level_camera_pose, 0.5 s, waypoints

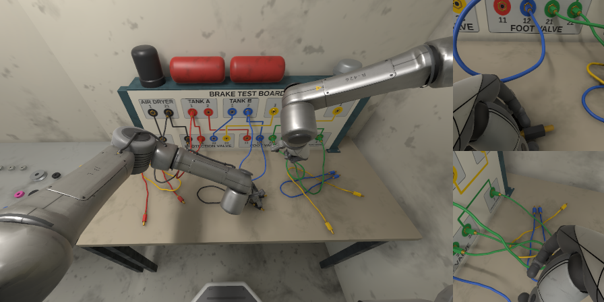R 194 461 421, -36 83 43, 92 39 1, 12, tips 16 31 123, 18 71 124, 7 47 80, -11 44 71. L 143 698 368, 60 80 -4, 15 -16 -98, 11, tips 16 -31 122, 18 -69 123, 7 -47 80, -11 -43 71. Base. Head -1 47. Camera 704, 0 73 68, 100 0 0
R548615355464583543592539501012t500500500i500500500m500500500r500500500 L536675342560580496515484402011t500500500i500500500m500500500r500500500 B500500500 E500500

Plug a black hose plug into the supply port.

R548615355463582543592540502012i501500500r500500499 L536676342560580496514484402001t501492500i500507501m499500500
